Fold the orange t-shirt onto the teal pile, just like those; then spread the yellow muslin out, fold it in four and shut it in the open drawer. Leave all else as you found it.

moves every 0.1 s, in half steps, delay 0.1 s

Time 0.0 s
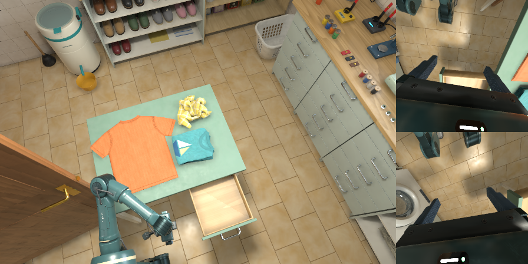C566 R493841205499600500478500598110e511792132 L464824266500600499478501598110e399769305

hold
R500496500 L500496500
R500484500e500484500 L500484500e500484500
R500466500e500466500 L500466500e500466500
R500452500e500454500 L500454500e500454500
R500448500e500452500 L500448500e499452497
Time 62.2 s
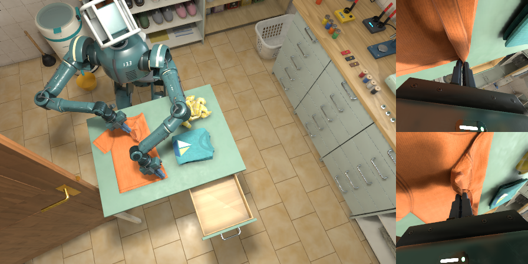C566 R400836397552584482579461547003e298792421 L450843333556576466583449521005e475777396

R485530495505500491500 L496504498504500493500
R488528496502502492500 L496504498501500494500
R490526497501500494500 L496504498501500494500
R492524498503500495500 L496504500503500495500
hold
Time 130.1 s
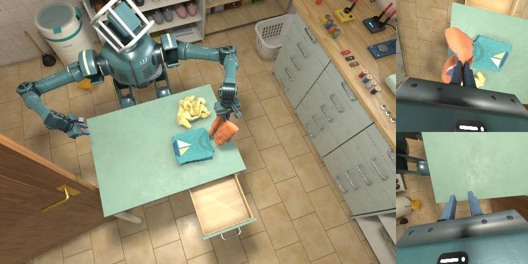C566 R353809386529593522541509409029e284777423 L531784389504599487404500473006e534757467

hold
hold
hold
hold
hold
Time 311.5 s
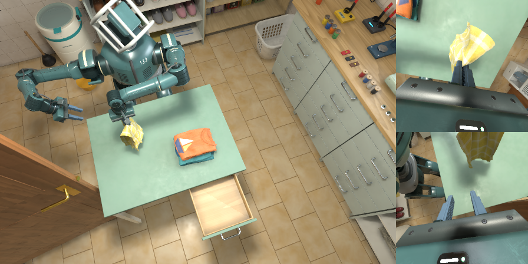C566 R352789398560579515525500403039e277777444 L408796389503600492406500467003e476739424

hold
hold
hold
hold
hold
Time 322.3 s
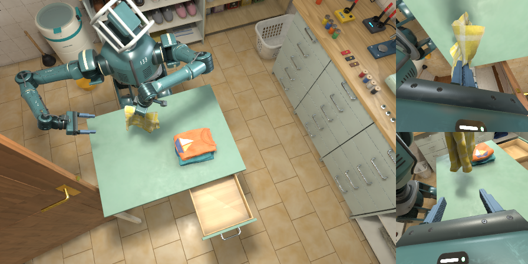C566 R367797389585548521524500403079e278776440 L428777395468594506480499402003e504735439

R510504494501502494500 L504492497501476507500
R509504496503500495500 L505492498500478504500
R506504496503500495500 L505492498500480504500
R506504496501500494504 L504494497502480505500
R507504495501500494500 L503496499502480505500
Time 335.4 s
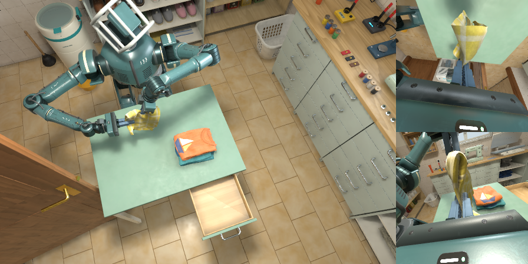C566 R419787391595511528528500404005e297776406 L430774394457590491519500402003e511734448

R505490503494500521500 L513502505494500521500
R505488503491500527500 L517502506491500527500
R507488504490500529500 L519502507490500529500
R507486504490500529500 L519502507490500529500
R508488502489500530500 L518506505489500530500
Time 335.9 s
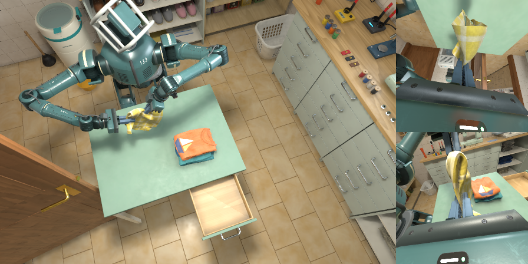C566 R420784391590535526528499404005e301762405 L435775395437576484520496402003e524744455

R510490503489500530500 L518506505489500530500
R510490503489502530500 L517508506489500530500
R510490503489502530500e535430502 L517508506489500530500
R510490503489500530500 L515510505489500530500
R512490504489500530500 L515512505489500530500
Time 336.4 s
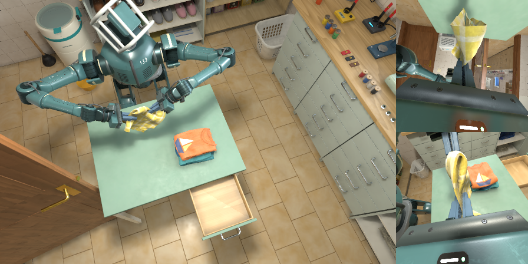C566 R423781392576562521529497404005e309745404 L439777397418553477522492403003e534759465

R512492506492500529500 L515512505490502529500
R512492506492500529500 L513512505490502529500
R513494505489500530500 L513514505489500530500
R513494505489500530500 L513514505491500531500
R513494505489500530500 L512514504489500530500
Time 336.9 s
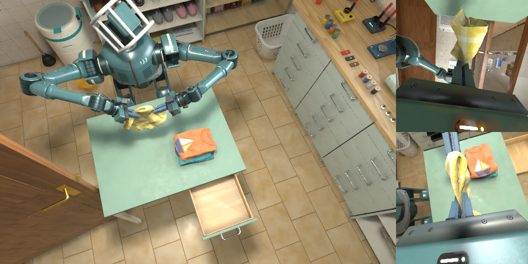C566 R426780393555582514530496405005e323730406 L443780398407526474524490403003e539774473

R512496504490500529500e559450516 L510516503490500529500
R511498505492500525500 L508514502492500525500
R509498505494500517500 L506510501494500517513
R504498502495500509500 L504506500495500509500
R500500500
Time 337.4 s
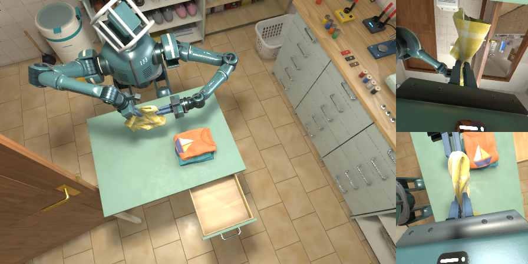C566 R428779394539592508531495405005e334721409 L445783399404506473526488404016e539783477

hold
L497500501500500500514
hold
L500500500
hold
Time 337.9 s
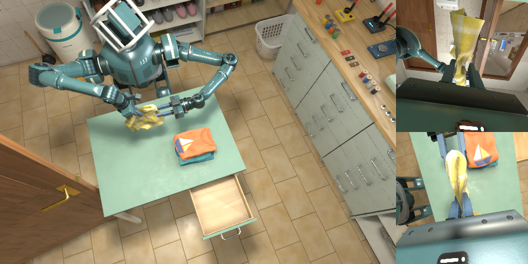C566 R428779394539592508531495405005e334721409 L445783399404505473526488404030e539783477

L504500502
L515498505
L530498511
L542498515
L547498517
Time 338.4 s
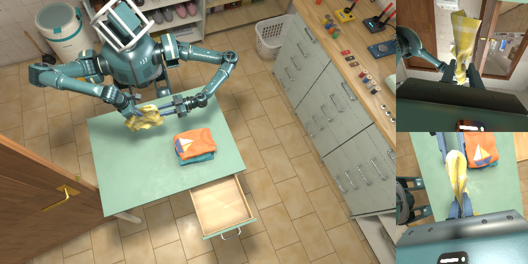C566 R428779394539592508531495405005e334721409 L450783401404505473526488404030e540782482

R500500500500500504500 L547498517
R499500502500502509500 L546496516501500498500
R501500503498502513500 L541496516505498489500
R501500503497502514500 L537494519511498483500
R501500503496502516500 L535492524513498479500
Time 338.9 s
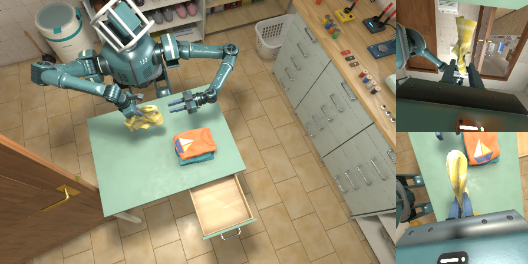C566 R428779395531595506530497405005e339719410 L462782406405513472527490404030e541779492

R499498502495502518500 L534490526513496479500
R499500502495502518500 L528486530513496479500
R501500503497502519500 L524484532513498479500
R501500503497502519500 L520484532513498479500
R501500503495502518500 L513486531512498481500
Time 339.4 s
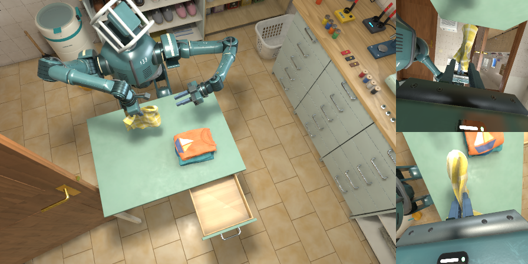C566 R428779395514599503529499404005e348716412 L470778414410534472528496404030e540775500

R499500502496500516500 L507484530509498482500
R499500502497500514500 L504484527508498484500
R499500502498502513500 L502486523509498487500
R501500503499502511500 L498488521508500488500
R502500501499500506500 L498492513504500493500
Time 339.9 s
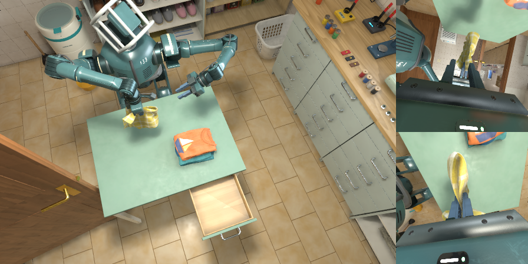C566 R428779396501600500528500404005e355714414 L471774421417549474530500404030e540774502

hold
L500500500
hold
hold
hold
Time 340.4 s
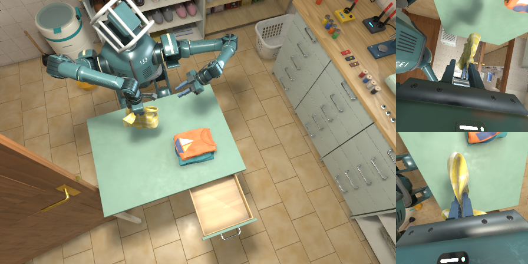C566 R428779396500600500528500404005e356714414 L471774421417550474530500404030e540774502

hold
hold
hold
hold
hold
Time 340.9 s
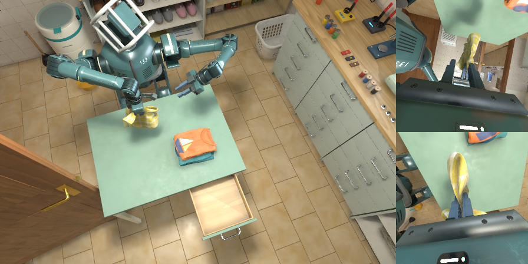C566 R428779396500600500528500404005e356714414 L471774421417550474530500404030e540774502

hold
hold
hold
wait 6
B498502500
B495506500
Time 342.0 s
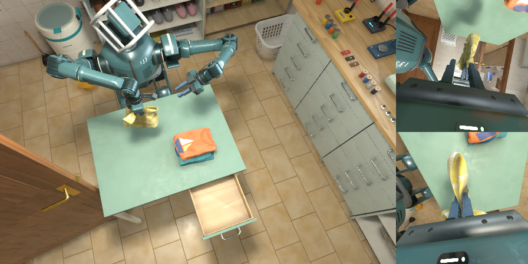C566 R428779396500600500528500404005e356714414 L471774421417550474530500404030e540774502

R499500502 B491510500
B487514500
B484518500
B481521499
B478524499
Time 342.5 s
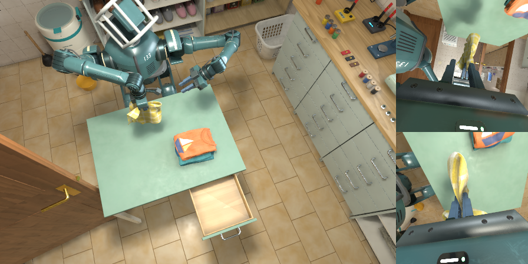C566 R434779405500600500528500404005e361714424 L477774430417550474529500404030e546774511

B474527500
B472530500
B470533500
B468535499
B467536499
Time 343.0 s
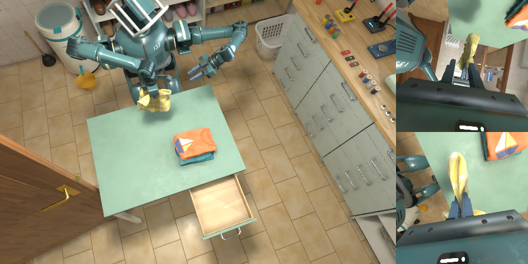C566 R446779424500600500528500404005e373714443 L489774450417550474529500404030e558774530

B466537499
B465538500
B465539500
B465538500
B466537499
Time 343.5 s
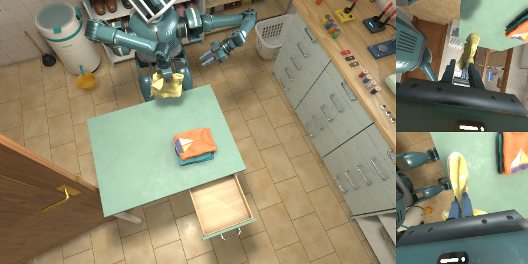C566 R461779448500600500528500404005e388714467 L504774473417550475529500404030e573774554

B466537499
B467536499
B469534500
B471532500
B474529500
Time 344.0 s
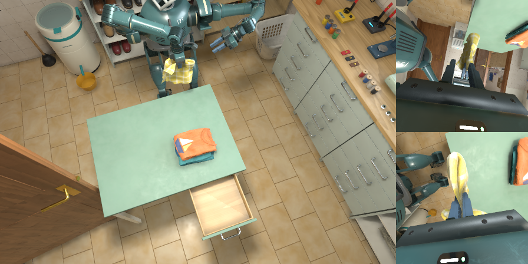C566 R474779470500600500528500404005e402714488 L517774495417550475529500404030e587774575

B476526499
B479523499
B482520500
B485516500
B489512500
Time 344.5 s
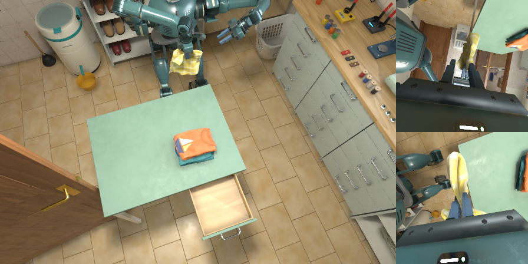C566 R483779483500600500527500404005e410714502 L526774508417550475529500404030e595774588

B493508500
B496504500
hold
B500502498
B501504496
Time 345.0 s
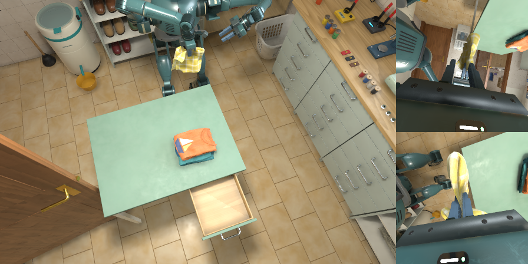C566 R484779486500600500527500404005e412714505 L527774511417550475529500404030e597774591

B500506494
B500507492
B500509489
B501511487
B501513486
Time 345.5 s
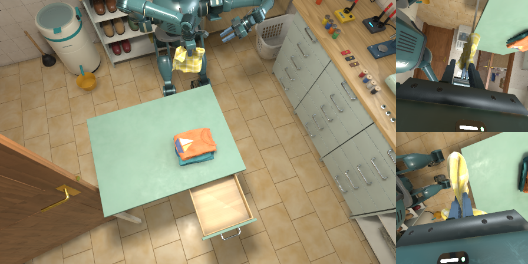C566 R485779486500600500524500403005e414714507 L529774509416550478525500403030e602774587

B500515484
B500517482
B501518480
B501520478
B501521476
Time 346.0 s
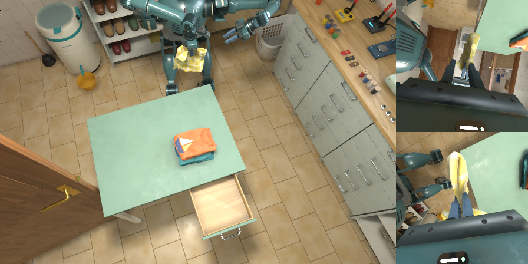C566 R488779486500600500517500401005e418714513 L533774506415550484518500402030e611774579

B501523475
B501524473
B501526471
B502527470
B502529468
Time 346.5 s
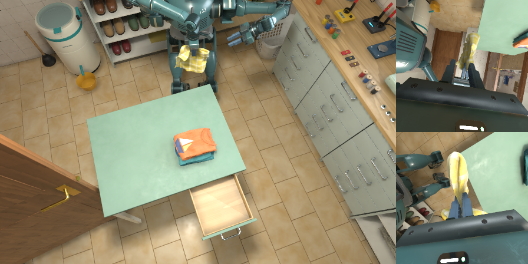C566 R491779486500600500507500400005e425714520 L539774502414550493508500400030e624774566

B502530467
B502531465
B502532464
B502533463
B502534462
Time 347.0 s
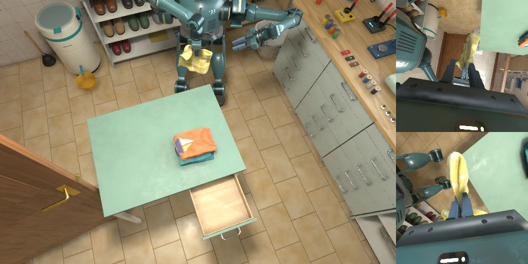C566 R496779486500600500493500400005e434714528 L545774495414550504495500400030e637774547

B502535461
B502536460
B502537459
B503538458
B503539457
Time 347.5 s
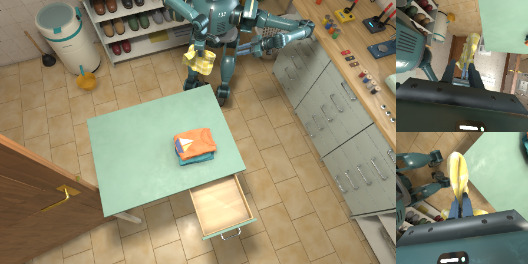C566 R501779485500600500478500402005e446714536 L551774487415550518480500402030e650774524

B503539457
B502539456
B502540455
B503541455
B503541455
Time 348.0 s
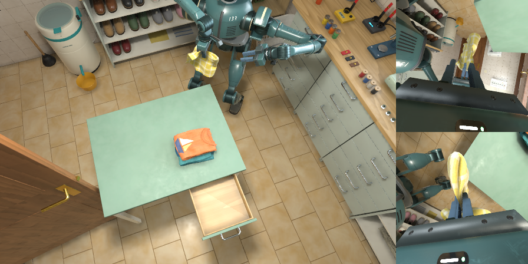C566 R506779483500600500462500407005e461714543 L556774476419550531464500407030e660774496

B503541454
B503541455
B503541455
B503541454
B503540455
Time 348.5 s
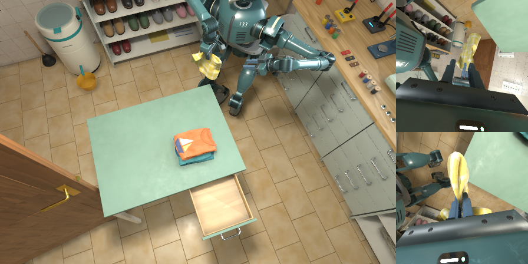C566 R512779480500600500447500415005e477714546 L559774465426550545448500415030e665774466

B502541454
B502540455
B503540456
B503539457
B503539457
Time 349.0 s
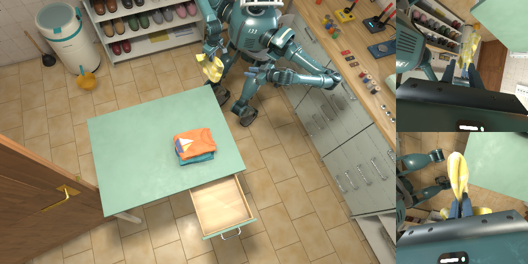C566 R516779476500600500433500426005e493714547 L560774453435550557434500425030e665774437

B502538457
B502538458
B502537459
B503536460
B503535461
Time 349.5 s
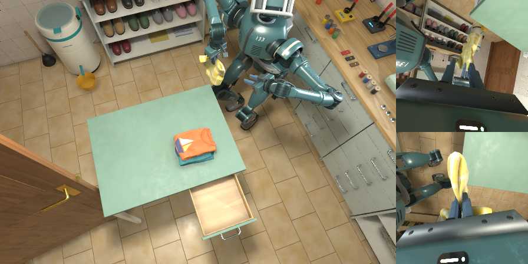C566 R519779472500600500422500437005e508714546 L559774442444550566423500436030e660774410

B502534462
B502533464
B502531465
B502530466
B501529467
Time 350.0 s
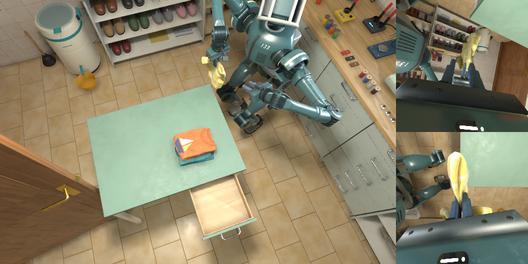C566 R521779468500600500415500448005e520714543 L557774433454550573415500447030e653774387

B501528469
B501526472
B501525473
B501524474
B501522475
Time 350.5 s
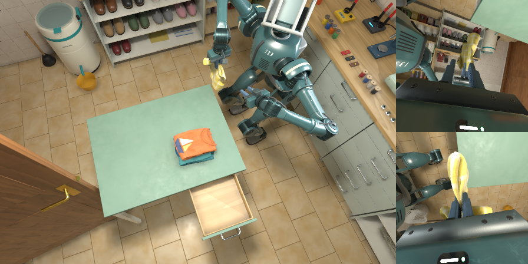C566 R523779464500600500409500458005e530714539 L555774426462550578410500456030e645774370

B501520477
B501518479
B501517481
B501516483
B501514485
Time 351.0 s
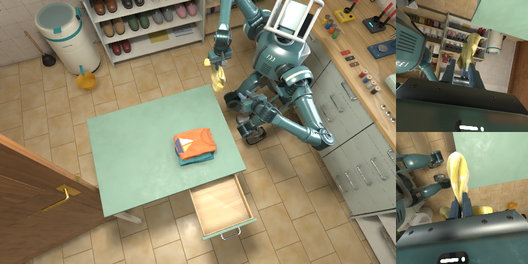C566 R524779462500600500406500465005e537714536 L553774421468550581407500463030e638774359

B501511487
B500509489
B500508491
B500507493
B500505495
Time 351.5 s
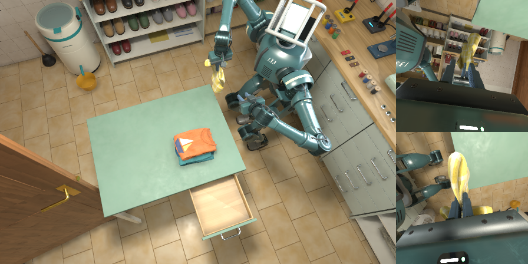C566 R524779461500600500405500468005e540714534 L551774419471550582406500467030e634774353

hold
B500501499
B501503500
B501506500
B502510500
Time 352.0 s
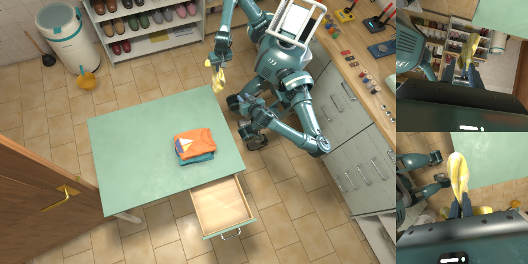C566 R524779460500600500405500469005e541714533 L551774418472550582405500467030e634774351

B502514500
B503518500
B503521500
B504524500
B505527500
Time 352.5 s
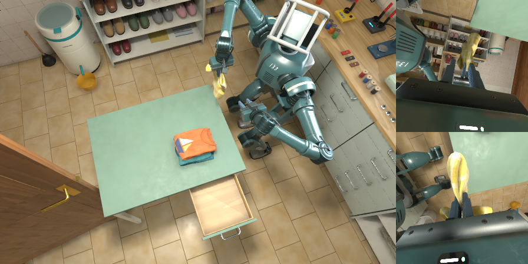C566 R526779450500600500405500469005e542714523 L553774408472550582405500467030e635774341

B505530500
B505532500
B506534500
B506536500
B506537500
